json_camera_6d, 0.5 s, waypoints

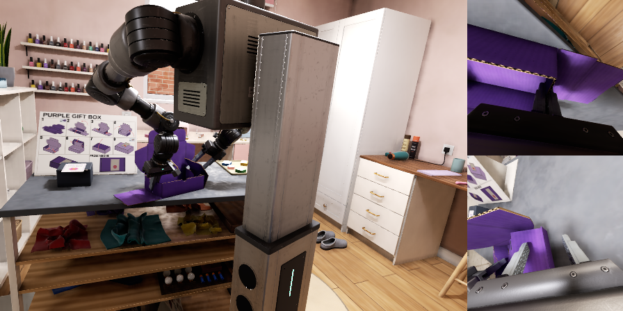R -158 38 1301, -71 65 27, 59 34 73, 66. L -326 123 1119, -37 80 47, -68 11 -72, 2. Base. Camera 1238, 9 -97 -23
{"right": {"position": [-0.158, 0.038, 1.301], "rotation": [-0.385, -0.682, 0.622, 0.589, 0.338, 0.735], "gripper": 0.066}, "left": {"position": [-0.326, 0.123, 1.119], "rotation": [0.627, 0.593, -0.506, -0.684, 0.109, -0.721], "gripper": 0.002}, "base": [0.000, 0.000, 0.000]}

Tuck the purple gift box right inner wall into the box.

{"right": {"position": [-0.194, 0.050, 1.282], "rotation": [-0.349, -0.715, 0.606, 0.592, 0.333, 0.734], "gripper": 0.062}, "left": {"position": [-0.328, 0.129, 1.121], "rotation": [0.628, 0.591, -0.507, -0.683, 0.108, -0.722], "gripper": 0.000}, "base": [0.000, 0.000, 0.000]}
